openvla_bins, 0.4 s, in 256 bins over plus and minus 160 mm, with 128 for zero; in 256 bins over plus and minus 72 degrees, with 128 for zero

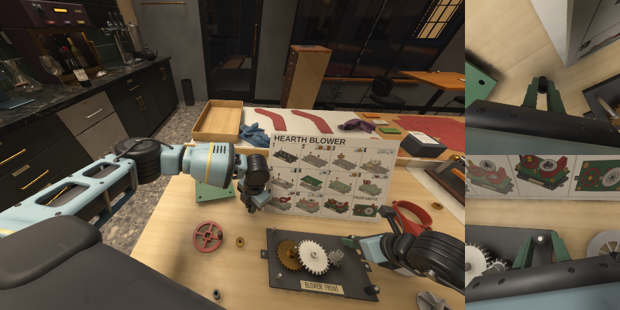R 377 270 487, -8 36 93, 99 -11 13, 34. L 69 199 588, 0 76 65, 63 51 -59, 17. Base. Camera 561, 0 -76 -65

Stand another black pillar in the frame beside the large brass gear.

128 123 123 128 128 128 83 129 124 123 128 129 129 0 128 128 128
